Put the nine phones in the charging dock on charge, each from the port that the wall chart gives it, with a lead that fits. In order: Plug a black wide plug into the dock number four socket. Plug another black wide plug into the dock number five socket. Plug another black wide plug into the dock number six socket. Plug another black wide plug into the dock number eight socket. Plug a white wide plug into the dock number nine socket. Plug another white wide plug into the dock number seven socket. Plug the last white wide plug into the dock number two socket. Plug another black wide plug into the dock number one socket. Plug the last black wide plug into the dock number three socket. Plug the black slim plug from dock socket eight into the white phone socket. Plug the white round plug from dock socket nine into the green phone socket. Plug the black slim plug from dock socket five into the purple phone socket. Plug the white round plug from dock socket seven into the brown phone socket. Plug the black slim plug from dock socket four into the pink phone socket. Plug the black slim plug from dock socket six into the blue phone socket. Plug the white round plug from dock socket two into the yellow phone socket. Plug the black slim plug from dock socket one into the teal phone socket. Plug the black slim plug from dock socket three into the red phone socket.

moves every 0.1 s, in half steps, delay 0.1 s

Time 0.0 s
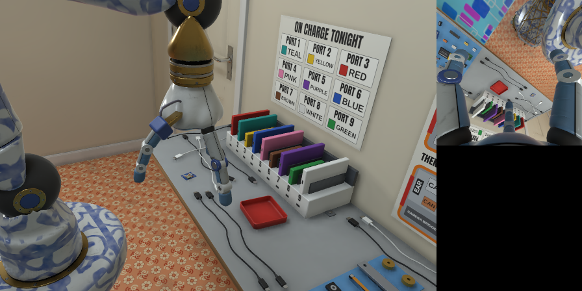C528 R494571360500600501436500577142t500418647i571541647m429541647e413502356

hold
E505500
E518500
E539501
E563501
E587502
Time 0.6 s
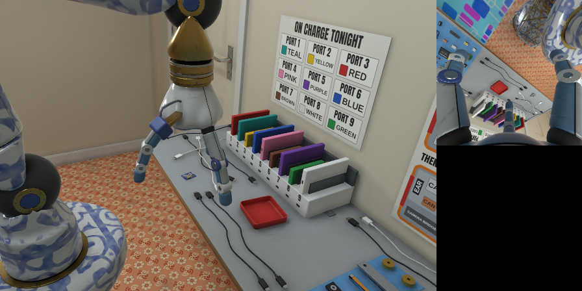C528 R494571360500600501436500577142t500418647i571541647m429541647e413502356

E609502
E629503
E647503
E663503
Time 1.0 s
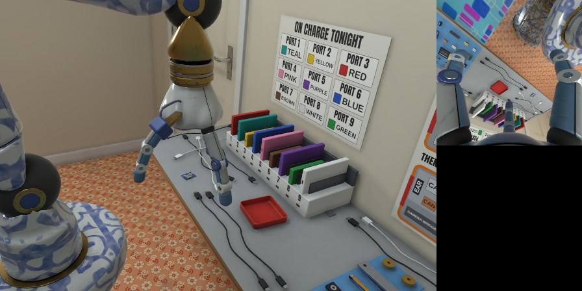C528 R494571360500600501436500577142t500418647i571541647m429541647e413502356

E674504
E682504
E686504
E687504
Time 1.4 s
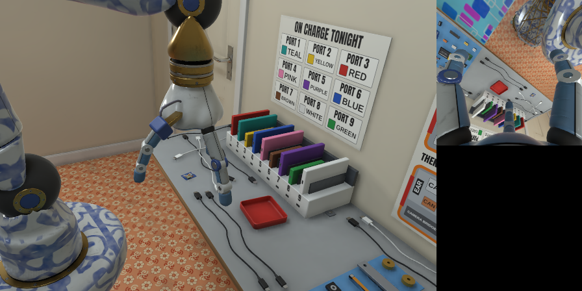C528 R494571360500600501436500577142t500418647i571541647m429541647e413502356

E684504
E676504
E665503
E651503
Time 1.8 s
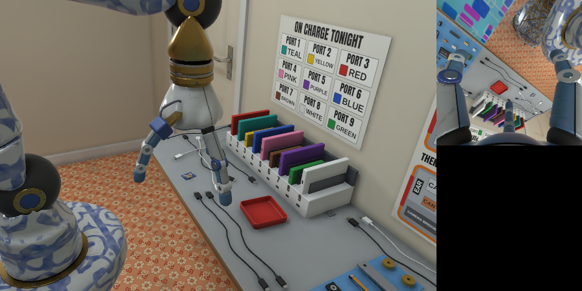C528 R494571360500600501436500577142t500418647i571541647m429541647e413502356

E634502
E614502
E592502
E568502
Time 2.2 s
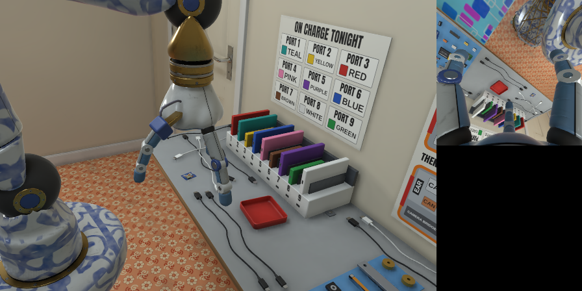C528 R494571360500600501436500577142t500418647i571541647m429541647e413502356

E542501
hold
hold
hold
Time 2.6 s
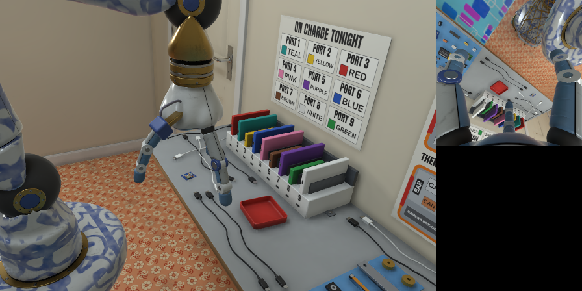C528 R494571360500600501436500577142t500418647i571541647m429541647e413502356

hold
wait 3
E494500
E480500
E459499
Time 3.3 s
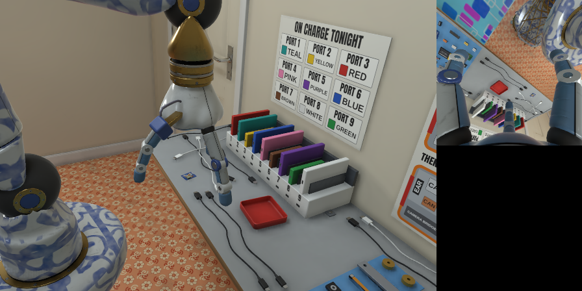C528 R494571360500600501436500577142t500418647i571541647m429541647e413502356

E435499
E411498
E388498
E368498
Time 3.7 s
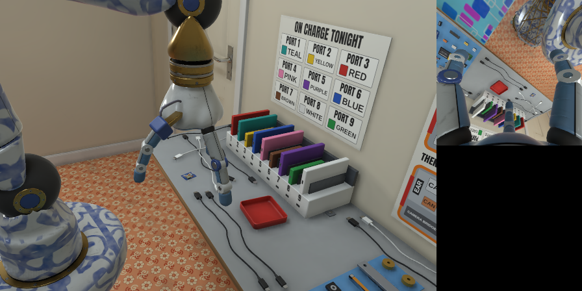C528 R494571360500600501436500577142t500418647i571541647m429541647e413502356

E350497
E336497
E325497
E317497
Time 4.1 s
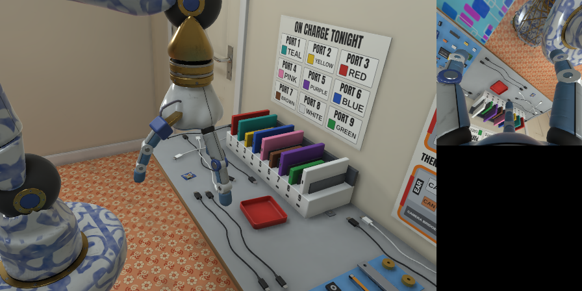C528 R494571360500600501436500577142t500418647i571541647m429541647e413502356

E313497
E314496
E318496
E326497
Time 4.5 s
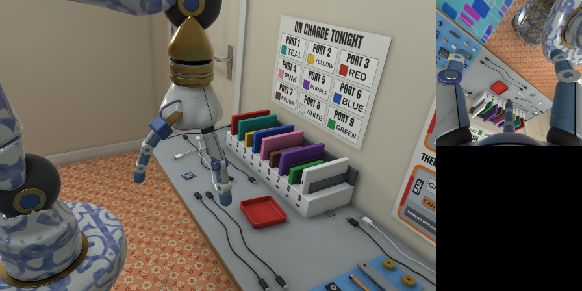C528 R494571360500600501436500577142t500418647i571541647m429541647e413502356

E337497
E352498
E369498
E390498
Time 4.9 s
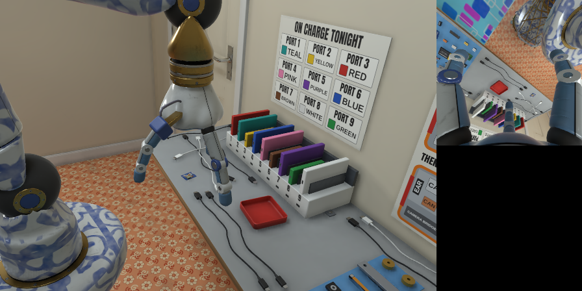C528 R494571360500600501436500577142t500418647i571541647m429541647e413502356

E413498
E438499
E463499
hold
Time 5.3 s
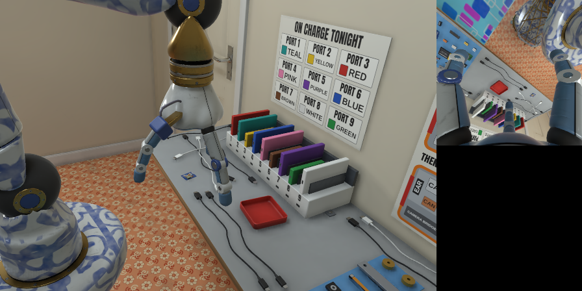C528 R494571360500600501436500577142t500418647i571541647m429541647e413502356

hold
hold
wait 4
R500492500e500494500
R500480500e500480500
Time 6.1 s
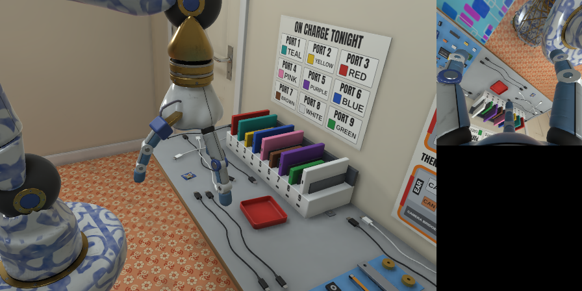C528 R494571360500600501436500577142t500418647i571541647m429541647e413502356

R500466500e500464500
R500454500e500456500
R500444500e500456500
R500448500e500458500
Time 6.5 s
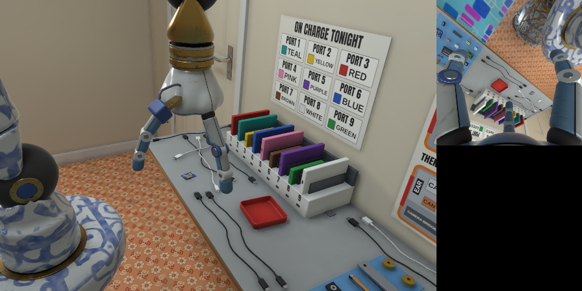C528 R494564360500600501436500577142t500418647i571541647m429541647e413496356

R500456500e500458500
R500458500e500458500
R500460500e500458500
R500460500e500458500
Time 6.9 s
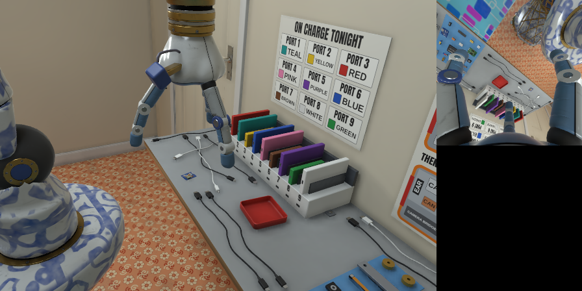C528 R494553360500600501436500577142t500418647i571541647m429541647e413487356

R500460500e500458500
R500458500e500458500
R500464500e500458500
R500478500e502464501
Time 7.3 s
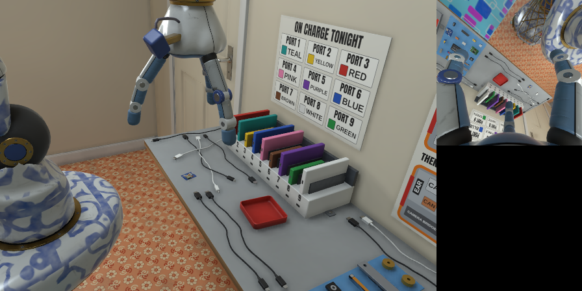C528 R494545360500600501436500577142t500418647i571541647m429541647e413478356

R500492500
hold
hold
hold
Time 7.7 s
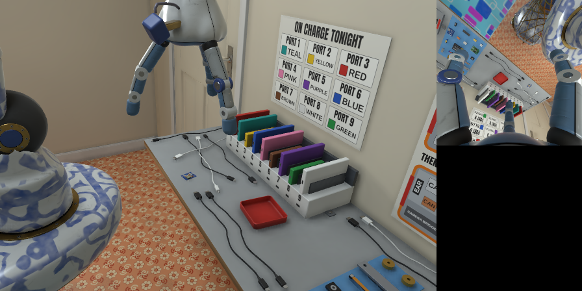C528 R494542360500600501436499577142t500418647i571541647m429541647e413473356

hold
hold
B500504499
B500509498
B500514496
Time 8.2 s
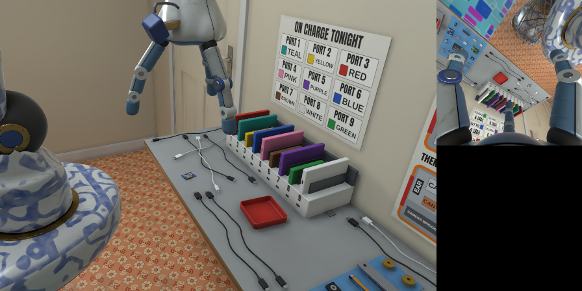C528 R493542360500600501436499577142t500418647i571541647m429541647e412473357

B499518495
B499523494
B499528493
B500533491
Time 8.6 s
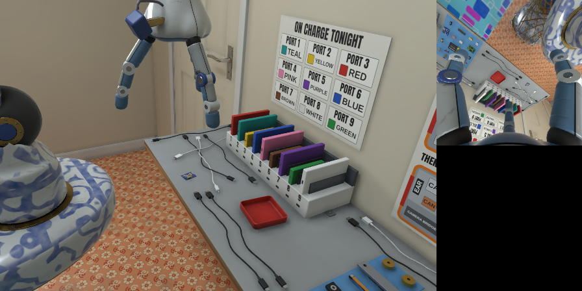C528 R487542365500600501437499578142t500418647i571541647m429541647e407473362

B500537490
B499540489
B499544488
B499547487
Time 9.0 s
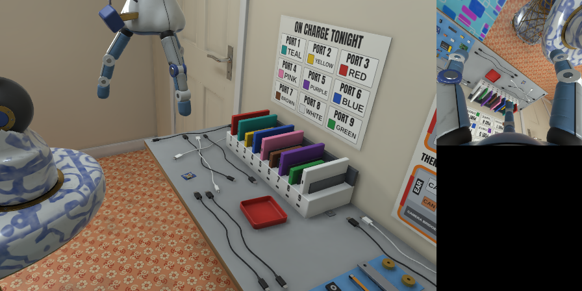C528 R479542374500600501439499580142t500418647i571541647m429541647e398473374

B499550487
B499551487
B500553486
B500554485
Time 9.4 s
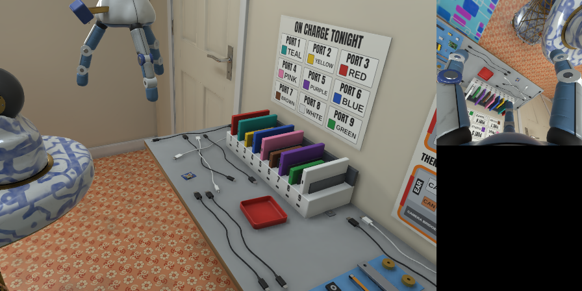C528 R464542389500600501443500582142t500418647i571541647m429541647e385473390

B499555485
B499555486
B499555486
B499553486
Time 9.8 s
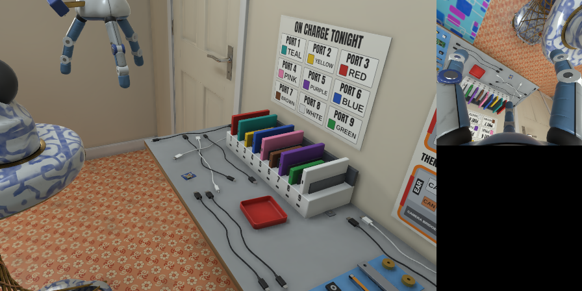C528 R450542404500600501447500585142t500418647i571541647m429541647e372473409

B499552486
B499550486
B499548487
B500545488
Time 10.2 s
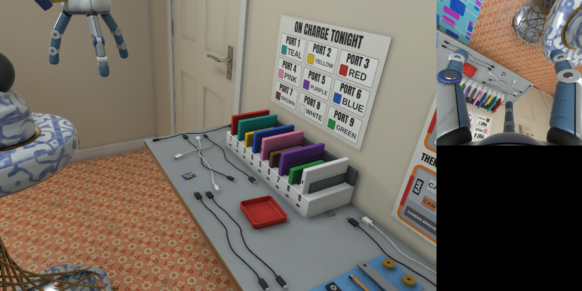C528 R438542419500600500450500587142t500418647i571541647m429541647e359473427

B500542489
B499539490
B499535491
B499530492
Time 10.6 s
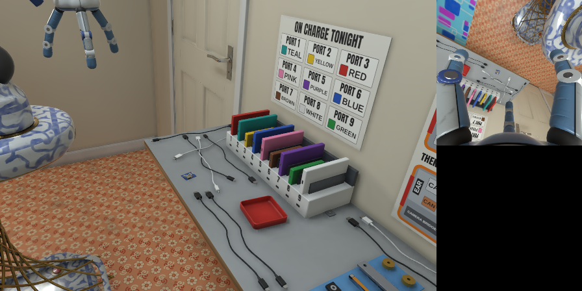C528 R429542432500600500453500588142t500418647i571541647m429541647e350473442

B500525493
B500520494
B500516496
B499511497
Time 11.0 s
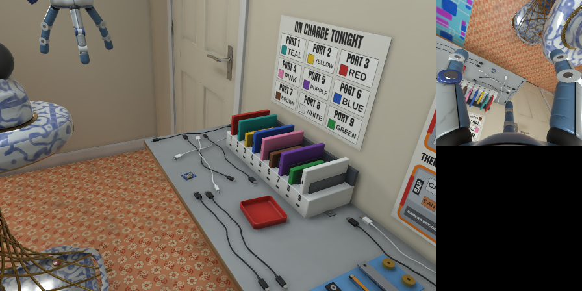C528 R424542439500600500455500589142t500418647i571541647m429541647e345473452

B499506499
hold
hold
hold
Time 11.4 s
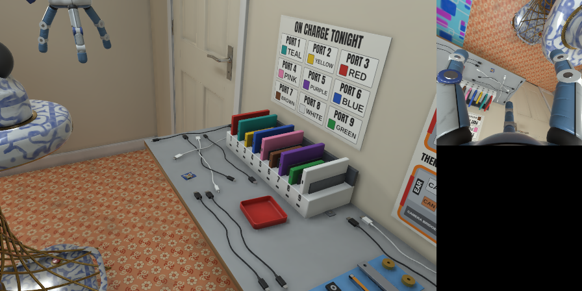C528 R423542440500600500455500589142t500418647i571541647m429541647e343473455

hold
R515512506497498497500t500503500i497499500m503499500
R531526510495496495500t500509500i492496500m507496500
R546538516491494494500t500512500i490494500m510494500
R557544521490492491500t500510500i491494500m509494500
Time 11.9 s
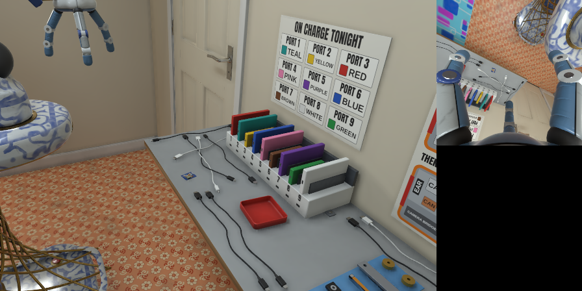C528 R426545442502600499454502589139t500422647i567539647m433539647e345473456

R568554525488490489500t500507500i491494500m509495500
R576562527486490488500t500505500i491495500m509495500
R580564526485490486500t500505500i491495500m509495500
R579564528485490486500t500506500i491495500m509495500
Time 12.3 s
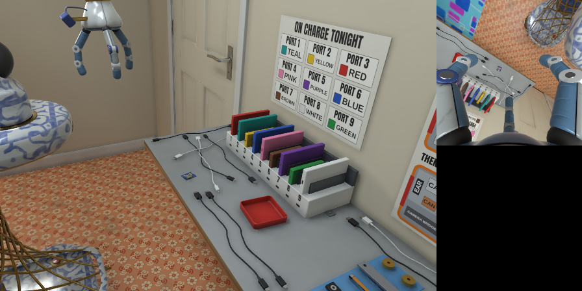C528 R439556446508599491449512585112t500434647i555531647m445532647e357472461

R578564528487490486500t500507500i491495500m509495500
R579566528487488486500t500508500i490495500m509494500
R581564529485488484500t500508500i490494500m510494500
R581564529485488484500t500508500i490494500m510494500
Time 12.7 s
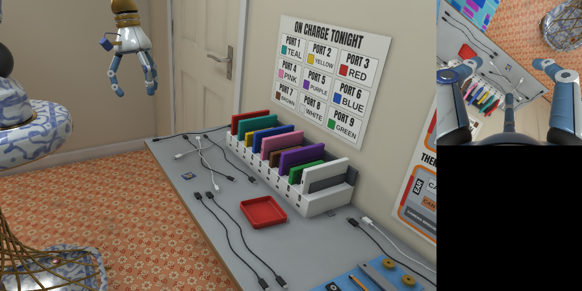C528 R456570452517597482444525579090t500443647i544525647m456525647e372474469

R579564528485490484500t500508500i490494500m511494500
R580566526485490486500t500508500i489494500m511494500
R579566528485488486500t500511499i489493499m511494499
R579566528485488486500t500512499i489493499m511493499
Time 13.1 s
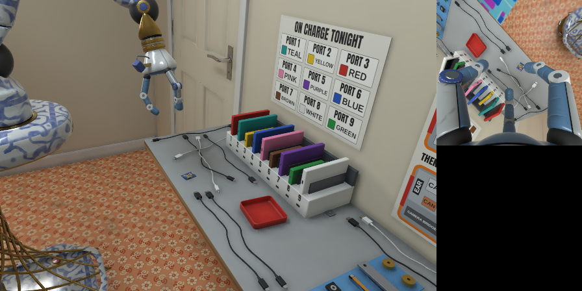C528 R473584457527592473441538571064t500453647i531518647m468518647e388481478

R579564528487488484500t500512500i495497500m507496500
R579564528487488484500t500512500i496498500
R579564528485488486500t500512500i496498500m504498500
R581564529485488486500t500502499i495498498m505497498e553584569
